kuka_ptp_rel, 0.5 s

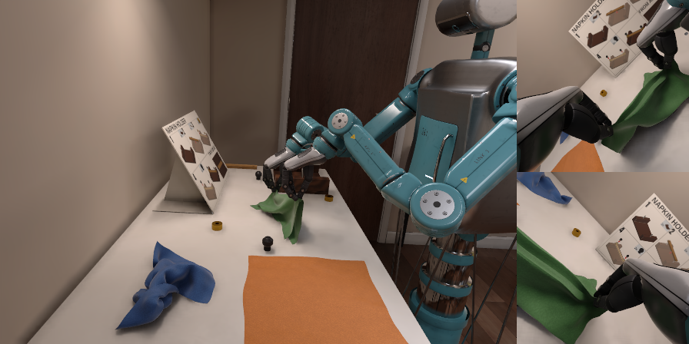R joints 40 15 -38 95 13 -82 34, 552 -115 65, -1 0 -100, 100 9 0, 0, tips 13 40 125, 19 50 125, 4 49 125. L joints 44 15 -44 109 14 -97 44, 504 77 120, 0 0 -100, -100 7 0, 0, tips 14 -37 125, 19 -51 126, 3 -48 125. Torso joints 347. Base. Camera 605 895 436, 0 -95 -30, -100 -2 4

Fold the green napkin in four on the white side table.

R: PTP_REL {A1 0.11, A2 0.32, A3 0.32, A4 1.86, A5 0.30, A6 -1.69, A7 0.12}
L: PTP_REL {A1 0.11, A2 0.14, A3 0.28, A4 0.77, A5 0.25, A6 -0.77, A7 -0.05}
